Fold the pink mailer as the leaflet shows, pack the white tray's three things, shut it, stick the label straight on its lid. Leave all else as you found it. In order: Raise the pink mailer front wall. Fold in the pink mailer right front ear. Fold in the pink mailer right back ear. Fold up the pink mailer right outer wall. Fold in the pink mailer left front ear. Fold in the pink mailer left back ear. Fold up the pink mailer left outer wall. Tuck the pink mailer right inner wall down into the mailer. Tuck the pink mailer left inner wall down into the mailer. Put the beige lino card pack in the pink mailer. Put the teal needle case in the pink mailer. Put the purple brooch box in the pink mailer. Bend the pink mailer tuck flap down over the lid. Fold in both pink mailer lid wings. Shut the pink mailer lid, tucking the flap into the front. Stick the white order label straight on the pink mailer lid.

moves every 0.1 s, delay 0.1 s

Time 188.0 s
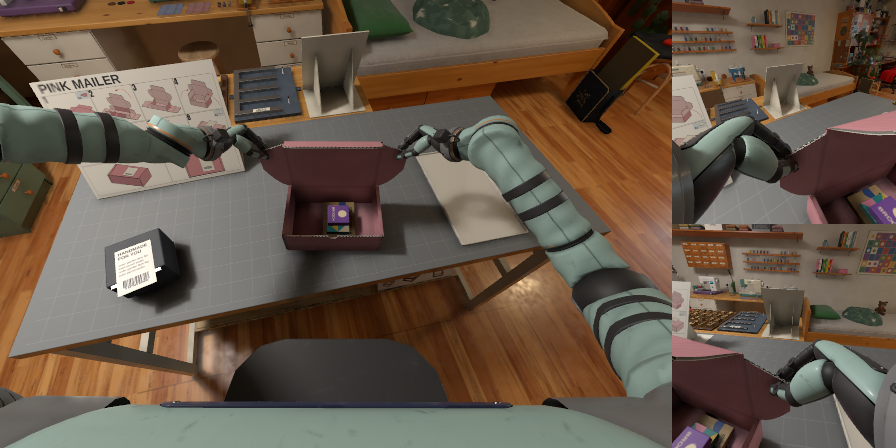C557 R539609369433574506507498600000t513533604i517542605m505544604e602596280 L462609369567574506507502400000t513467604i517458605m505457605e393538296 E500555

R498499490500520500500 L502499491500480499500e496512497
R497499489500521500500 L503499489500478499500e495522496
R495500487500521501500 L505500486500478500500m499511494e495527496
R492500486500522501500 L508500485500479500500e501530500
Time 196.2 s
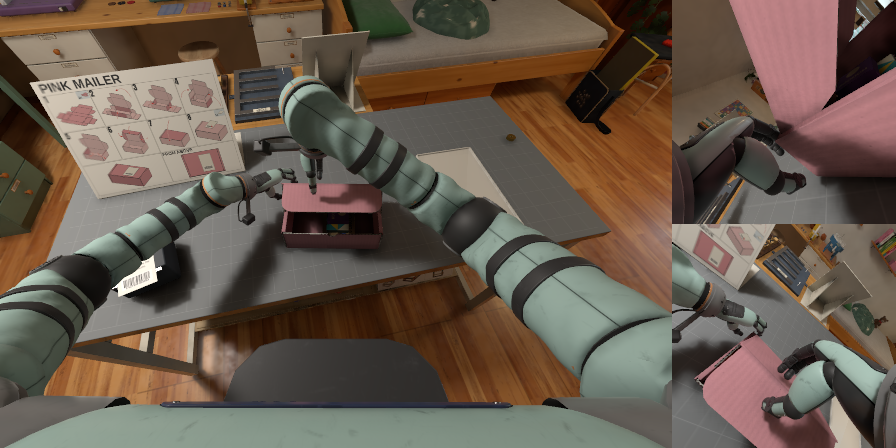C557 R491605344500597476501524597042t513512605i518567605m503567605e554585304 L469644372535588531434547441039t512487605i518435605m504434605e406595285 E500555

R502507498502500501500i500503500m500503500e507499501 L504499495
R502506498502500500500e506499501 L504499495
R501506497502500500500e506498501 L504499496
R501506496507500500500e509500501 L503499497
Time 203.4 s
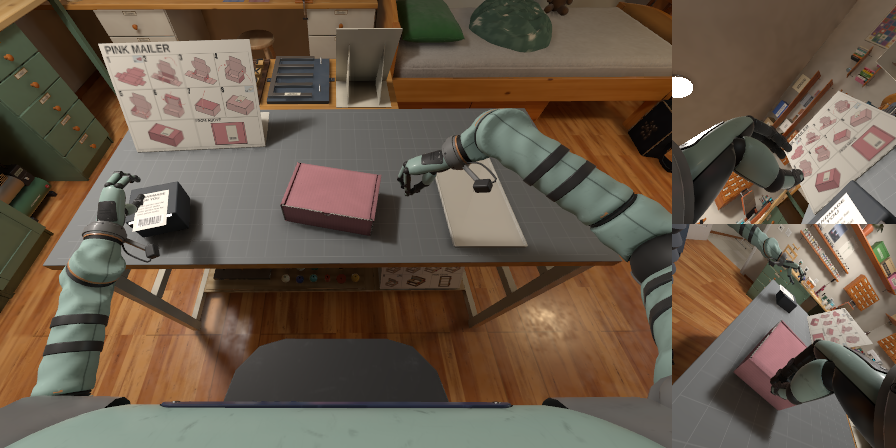C556 R543617349493600502404493525000t512535604i518542606m503543605e612579288 L391616350490553584506585447026t513480604i518441605m504442605e407616230 E500555

B482466538
B488477526
B495489512
hold
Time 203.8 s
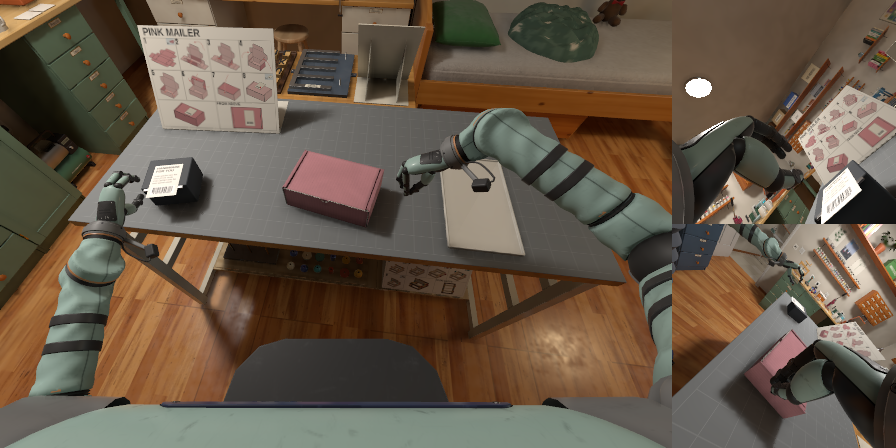C556 R542617350493600502404493525000t512535604i518542605m503543605e610579288 L390615350490553584506585447026t513480604i518441605m504442605e405616230 E500555

hold
hold
hold
hold
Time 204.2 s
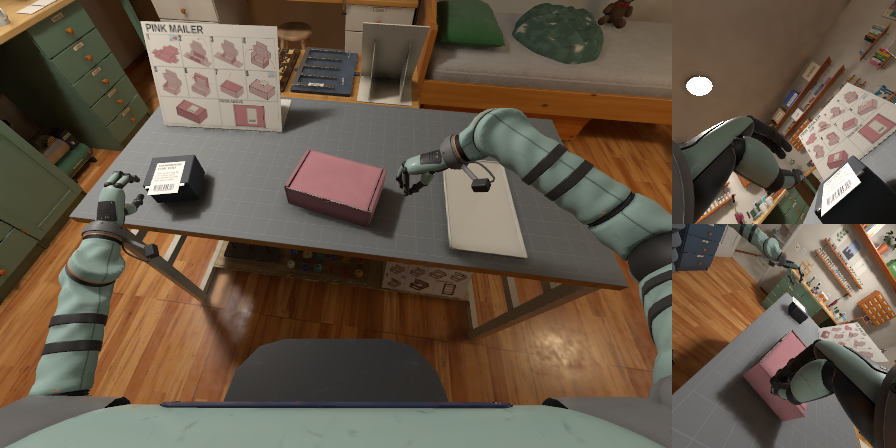C557 R543617349493600501404493525000t512535604i518542605m503543605e613579286 L391617349491553584506585447026t513480604i518441605m504442605e408616228 E500555

hold
hold
L499500500
hold
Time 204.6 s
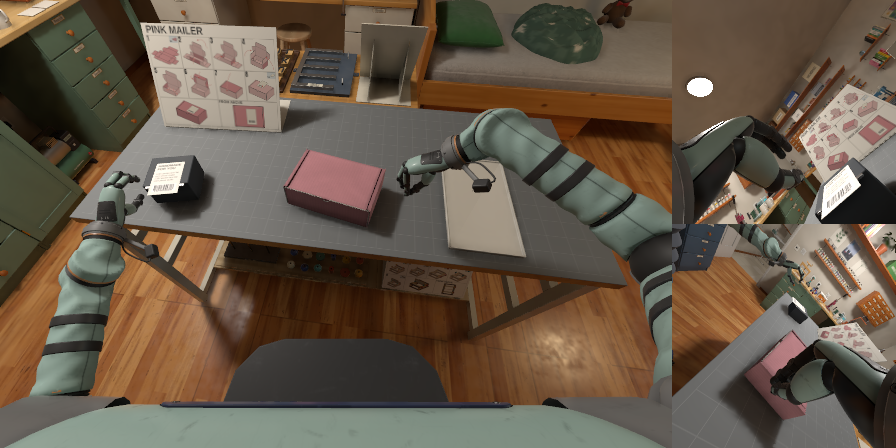C557 R543617349493600502404493526000t512535604i518542605m503543605e612579287 L391616350490553584506585447026t513480604i518441605m504442605e407616229 E500555

hold
L501505499
L501514500
L499521501
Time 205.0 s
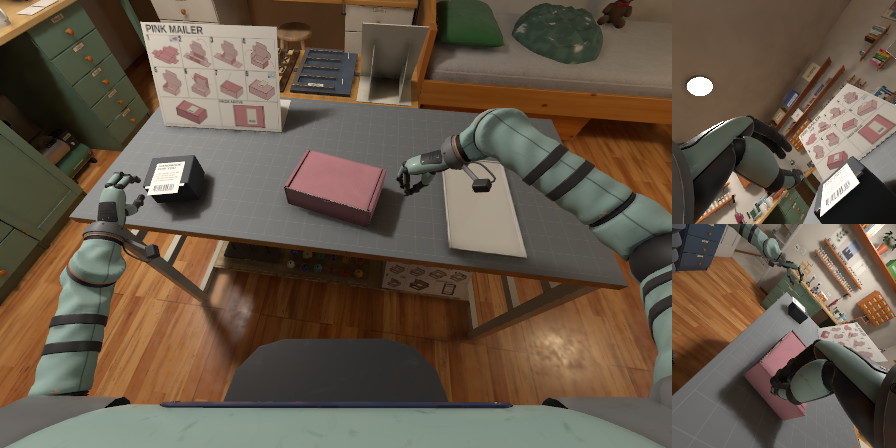C557 R543617349493600502404493526000t512535604i518542605m503543605e612579286 L391618350491553584506585447026t513480604i518441605m504442605e406615228 E500555

L498525502
L498526503500499500500
L499525503
L499520507
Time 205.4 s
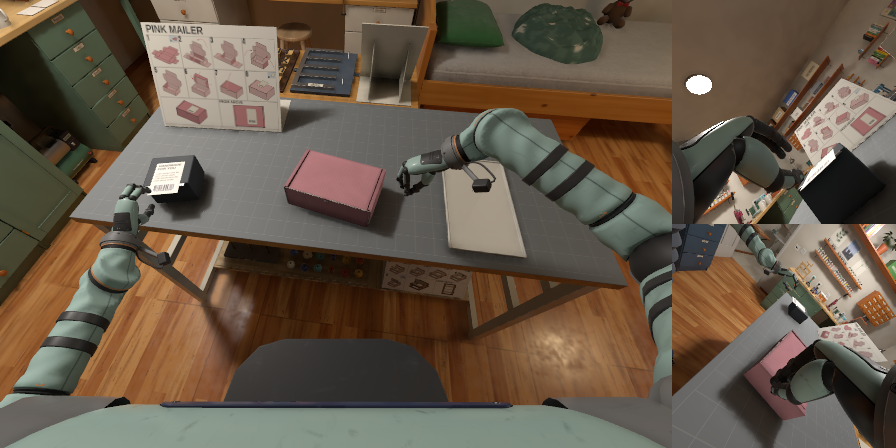C557 R543617349493600502404493526000t512535604i518542605m503543605e612579287 L391629351490553584506585448026t513480604i518441605m504442605e398610231 E500555

L499514511
L498507518
L497502523
Ri500498499 L498500522e503500524
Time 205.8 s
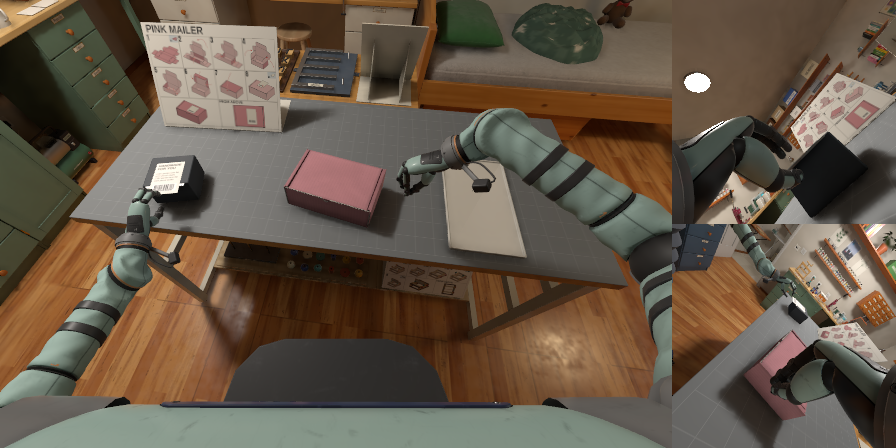C557 R543617349493600502404493526000t512535604i518542605m503543605e612579287 L390636357490553584506585448026t513480604i518441605m504442605e396609239 E500555

L498499518e504500520
L499498511
hold
hold
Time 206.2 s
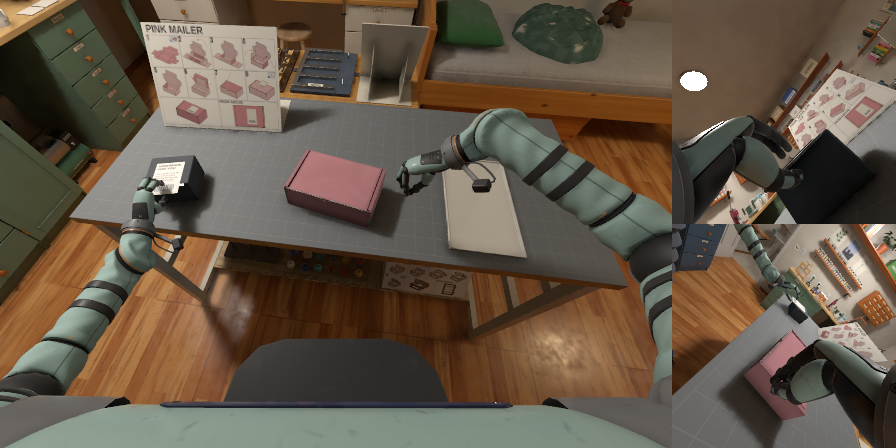C557 R543617349493600501404493526000t512535604i519542605m503543605e612579286 L389637365490553584506585447026t513480604i518441605m504442605e397608247 E500555

hold
Ri499497499
Lt500496500i500503500m500504500
Lt500495500i500504500m500505500
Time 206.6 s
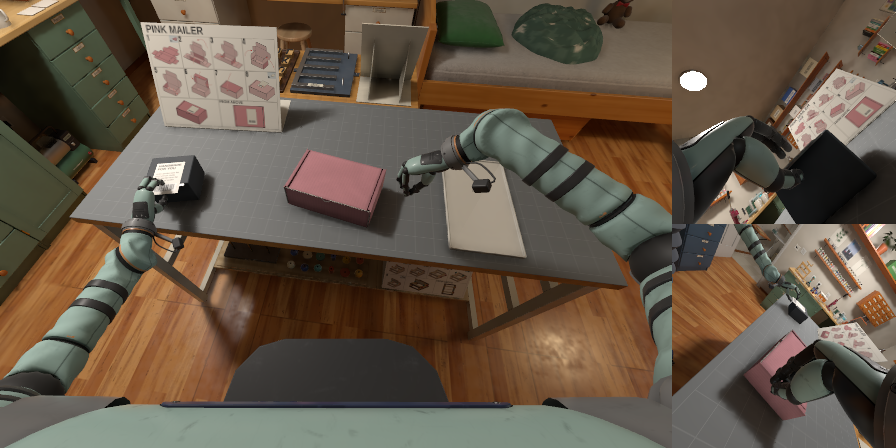C557 R543617349493600502404493526000t512535604i518542605m503543605e612579286 L389637365490553584506585447024t513479604i518442605m504443605e397608247 E500555

Lt500495500m500505500
Lt500496500i500504500m500505500
Lt500496500i500504500m500505500
Lt500496500i500504500m500505500
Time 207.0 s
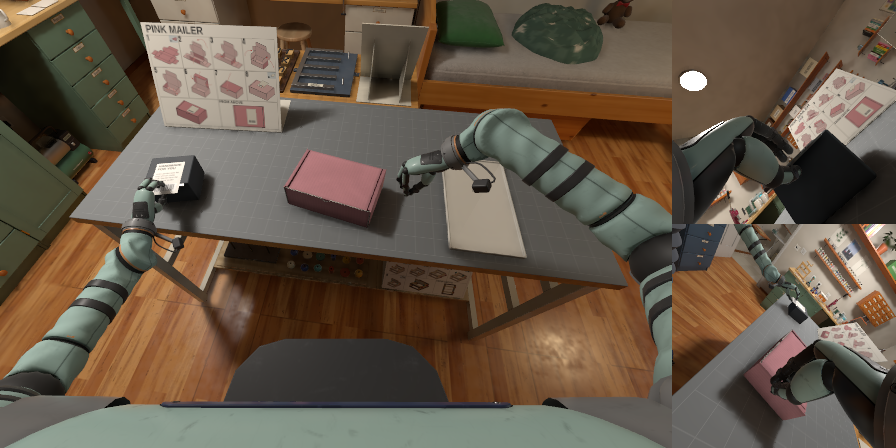C557 R543617349493600502404493526000t512535604i518542605m503543605e612579286 L389637365490553584506585447012t513473604i518447605m504449605e397608247 E500555

Lt500496500i500504500m500505500
Lt500496500i500504500m500505500
Lt500496500i500504500m500505500
Lt500495500i500505500m500501500
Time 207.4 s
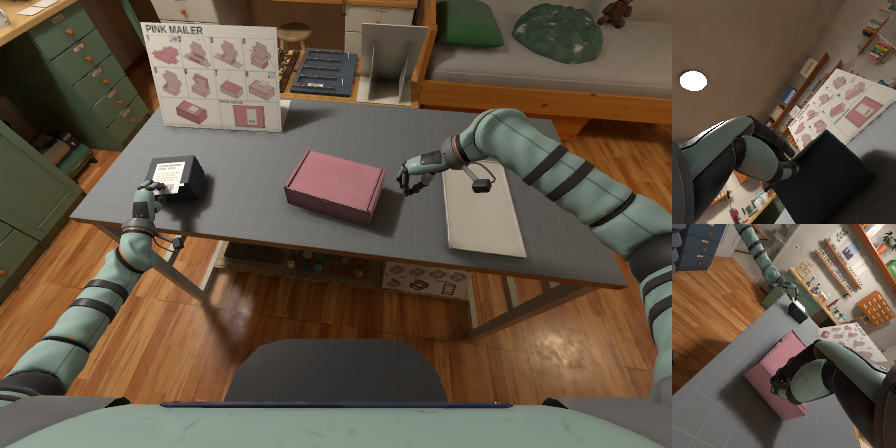C557 R543617349493600502404493526000t512535604i518542605m503543605e612579286 L389637365490553584506585447004t513470605i518452605m504454606e397608247 E500555

L500499499t500494500i500505500
Lt500499500i500505500
Lt501490496i500506497m500506497
Lt502477489i499513493m500510495
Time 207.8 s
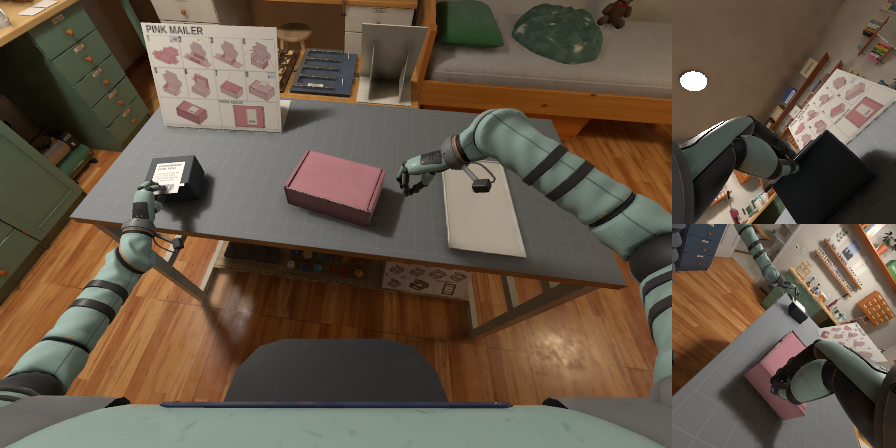C557 R543617349493600502404493526000t512535604i518542605m503543605e612579287 L389637365490553584506585447002t513469606i518455606m504453606e397608247 E500555

Lt504467481i498519488m500513493
Lt504470483i498520489m501514493
Lt505473484m502514492
hold
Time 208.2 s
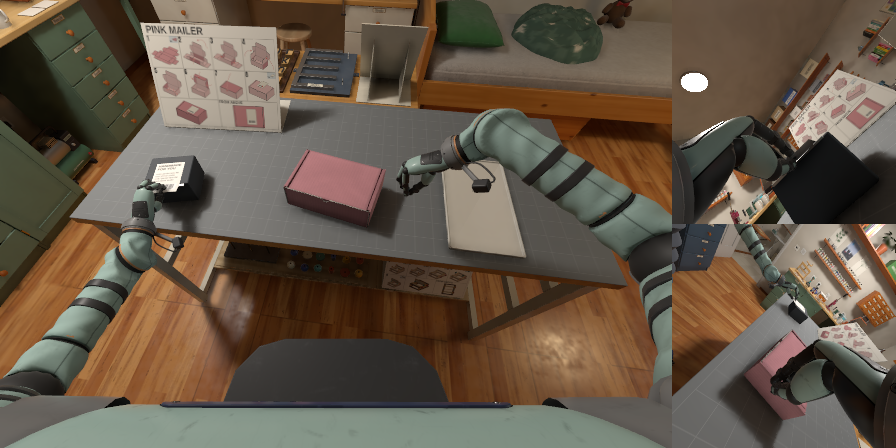C557 R543617349493600502404493526000t512535604i518542605m503543605e612579287 L389636365489552585506585448000t513464603i518456605m502454606e396608248 E500555

Lt504473485m503515492
hold
hold
hold
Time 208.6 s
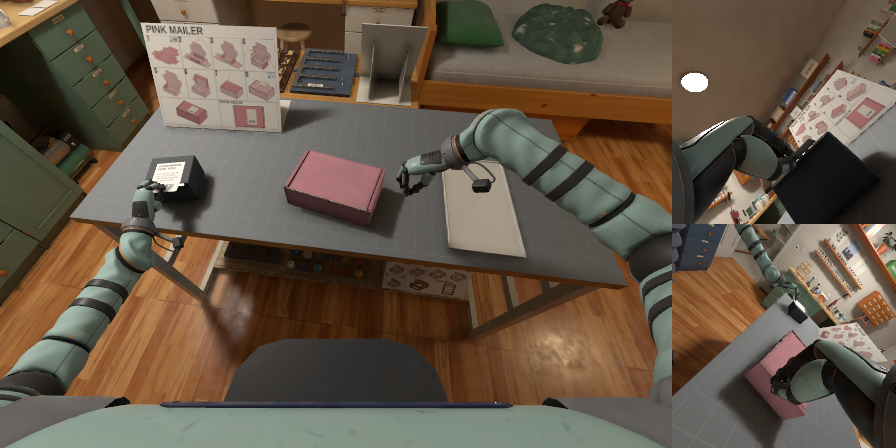C557 R543617349493600502404493526000t512535604i518542605m503543605e612579287 L389636365489552585506585448000t512464603i518456605m503454606e396608248 E500555

Le496497502
Le492494503
L500501496
L500500491
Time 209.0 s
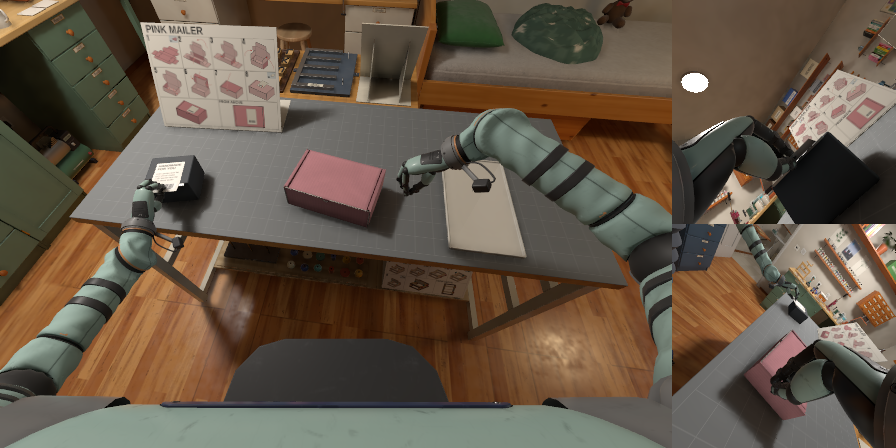C557 R543617349493600501404493526000t512535604i518542605m503543605e612579286 L389636365489552585506585448000t512463603i518456605m503454606e394607248 E500555

L501499486
L502498481
L503497477t505473483m502514492
L503495478
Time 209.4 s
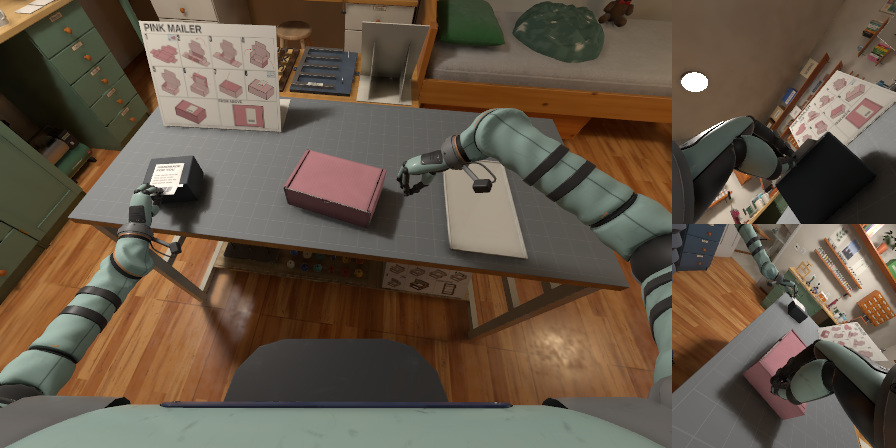C557 R543617348493600501404493526000t512535604i518542605m503543605e613579285 L390635359490553584506585448000t512463603i518455605m502454606e394607242 E500555

L503496482m502512493
L503497485
L502493487t504476486i498523487
L501484486t503480488m504512493
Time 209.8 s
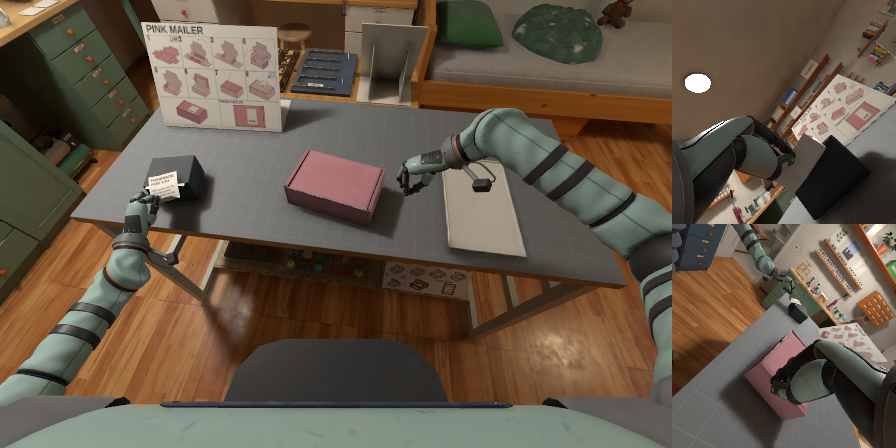C557 R543617349493600502404493525000t512535604i518542605m503543605e612579287 L391634353490553584506585447000t513458601i518453606m501455606e394607236 E500555

L501472487
L501460490
L504455495e507505490
L508458500e487489499
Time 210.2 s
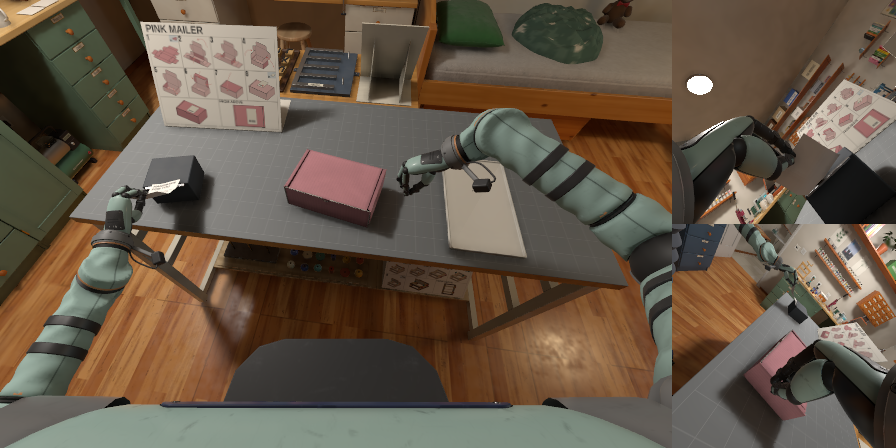C557 R543617349493600502404493526000t512535604i518542605m503543605e612579287 L391620348490553584507585447000t513459601i518453606m501455606e396609227 E500555

L515468504e476479506
L524479506e483485511
L534489507501501500500t502480489i498524486m504513493e494496514
L544496508501503500500
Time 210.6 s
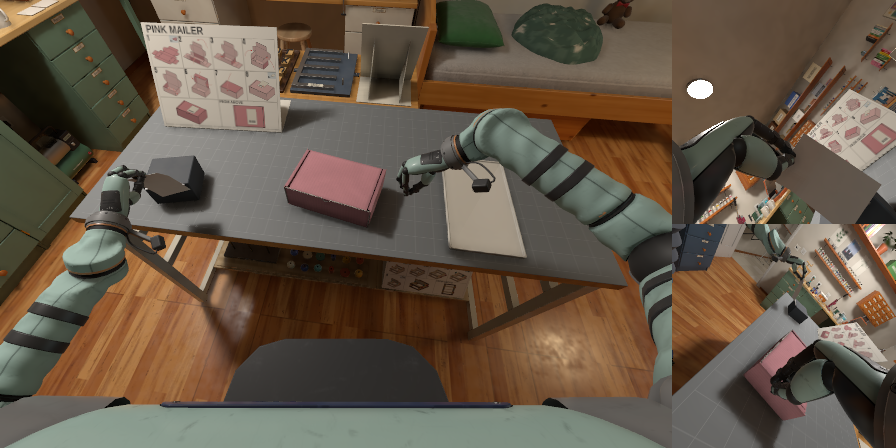C557 R543617349493600501404493526000t512535604i518542605m503543605e612579287 L400609350490553584506585447000t513459601i518453606m501455606e389602229 E500555

L549498508500505500500
L551499508500507500500
L550500509500507500500e509508522
L549500509500508500500
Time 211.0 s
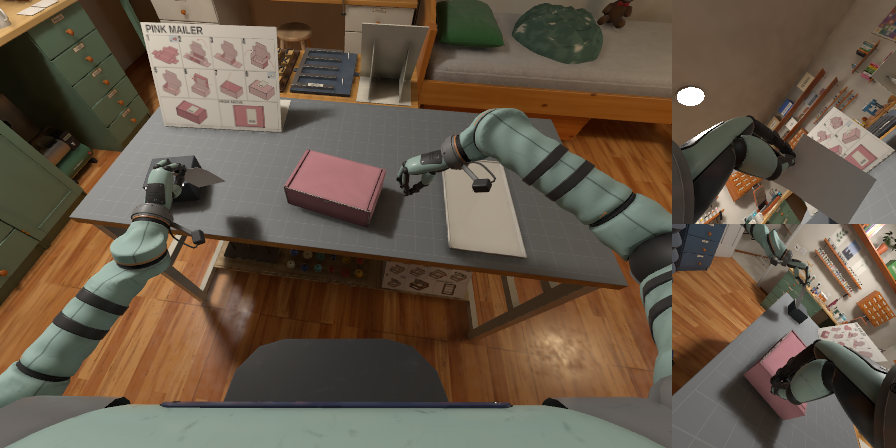C557 R543617349493600502404493526000t512535604i518542605m503543605e612579286 L421609355496553585502585447000t513460602i518454605m501456606e393606236 E500555

L548500509500509499500
L549500509499510499500
L549499508499510500500e511503525
L549499508500510500500e512502526
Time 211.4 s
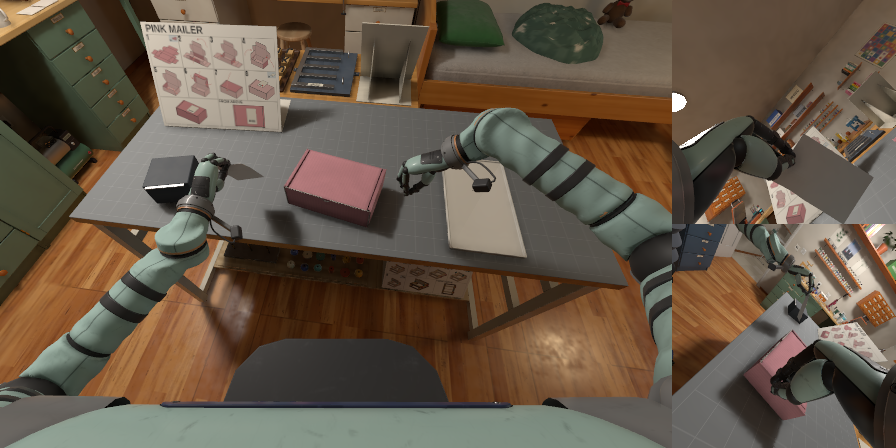C557 R543617349493600502404493526000t512535604i518542605m503543605e612579286 L447609360509553584494585447000t513460602i518454605m501456606e400610249 E500555

L549500509500510500500e515503526
L549500509500510500500e518503526
L549500509500510500500e520503526
L548500509500509500500t501479489m504513492e522502526
